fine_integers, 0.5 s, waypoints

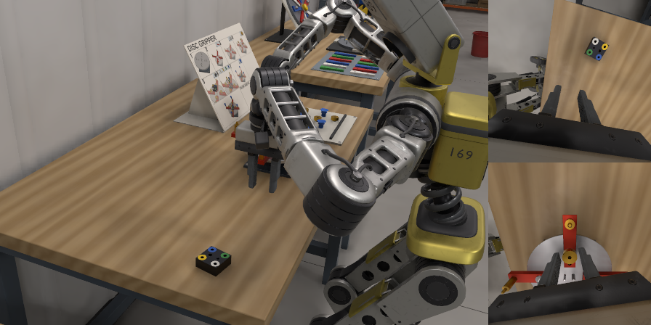R 398 -30 89, 0 0 -100, 97 24 0, 35. L 294 312 164, 0 0 -100, 100 1 0, 33. Base. Camera 12 1158 662, 32 -83 -45, -92 -38 5
39810,-2997,8947,19386,24704,-10,3538,29399,31178,16382,-22086,-22287,2,3272,0,0,0

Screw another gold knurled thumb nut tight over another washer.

39572,-4121,10857,19352,24732,-14,3538,29455,31168,16393,-22245,-22225,10,3272,0,-1,1
